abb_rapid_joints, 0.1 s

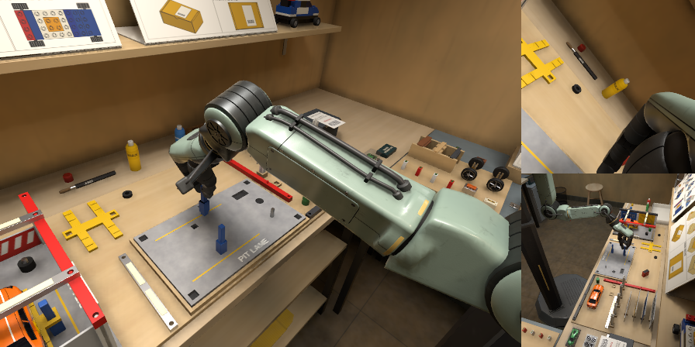R joints 38 -8 109 -18 -62 4, 405 -322 919, -14 -24 -96, 73 -68 7, 0, tips 19 43 148, 22 66 150, 8 54 75, -14 51 67. Torso joints 801. Base. Camera 326 148 1292, -6 -82 -57, -100 2 8
MoveAbsJ [37.7,-8.3,109.5,-18.3,-61.7,3.8], vmax, fine, tool0;
g_MoveTo 0.0;
Set_thumb [19.1,42.7,148.4];
Set_index [21.8,66.4,150.3];
Set_middle [8.4,54.0,75.3];
Set_ring [-13.6,51.5,67.0];
Set_torso [801.3];
Set_base [0.0,0.0,0.0];

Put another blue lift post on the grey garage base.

MoveAbsJ [32.1,-6.5,107.4,-25.8,-66.1,16.6], vmax, fine, tool0;
Set_thumb [21.0,54.3,145.1];
Set_index [23.6,54.6,146.3];
Set_middle [8.4,53.5,75.9];
